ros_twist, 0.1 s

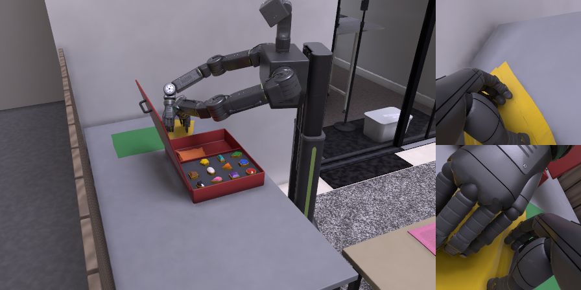R 583 -194 15, 0 2 -100, 8 100 2, 51, tips 12 8 104, 17 71 106, 3 71 106, -10 71 102, -23 73 92. L 501 -180 14, 0 -1 -100, 8 100 -1, 51, tips 13 -8 104, 18 -71 105, 3 -71 105, -11 -71 102, -23 -74 92. Base. Camera 422 1612 951, -4 -86 -51, -100 6 -2

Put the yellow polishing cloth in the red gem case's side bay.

right_twist: {linear: {x: -0.004, y: 0.002, z: -0.014}, angular: {x: 0.00, y: 0.00, z: 0.00}}
right_gripper: {position: 0.051}
right_thumb: {thumb_x: 0.000, thumb_y: 0.000, thumb_z: 0.000}
right_index: {index_x: 0.000, index_y: 0.000, index_z: 0.000}
right_middle: {middle_x: 0.000, middle_y: 0.000, middle_z: 0.000}
right_ring: {ring_x: 0.000, ring_y: 0.000, ring_z: 0.000}
right_little: {little_x: 0.000, little_y: 0.000, little_z: 0.000}
left_twist: {linear: {x: -0.003, y: 0.004, z: -0.014}, angular: {x: 0.00, y: 0.00, z: 0.00}}
left_gripper: {position: 0.051}
left_thumb: {thumb_x: 0.000, thumb_y: 0.000, thumb_z: 0.000}
left_index: {index_x: 0.000, index_y: 0.000, index_z: 0.000}
left_middle: {middle_x: 0.000, middle_y: 0.000, middle_z: 0.000}
left_ring: {ring_x: 0.000, ring_y: 0.000, ring_z: 0.000}
left_little: {little_x: 0.000, little_y: 0.000, little_z: 0.000}
cmd_vel: {linear: {x: 0.000, y: 0.000}, angular: {z: 0.00}}
